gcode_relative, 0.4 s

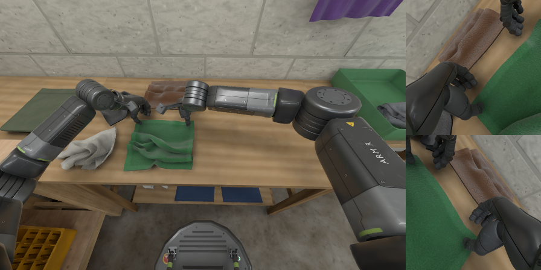R 568 75 801, 0 0 -100, 92 39 0, 38, tips 15 20 124, 21 73 126, 4 73 125, -12 74 122, -28 76 109. L 577 255 801, 0 0 -100, -93 36 0, 38, tips 15 -21 124, 21 -73 125, 4 -74 125, -12 -74 122, -28 -76 109. Base. Head 0 46. Camera 143 2 1272, 59 0 -81, 0 -100 0

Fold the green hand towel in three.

T1 G91 G1 X-0.1 Y0.0 Z-2.6 A0.0 B0.0 C0.0 S38.1
T2 G91 G1 X-0.2 Y-0.4 Z-2.9 A0.0 B0.0 C0.0 S37.6
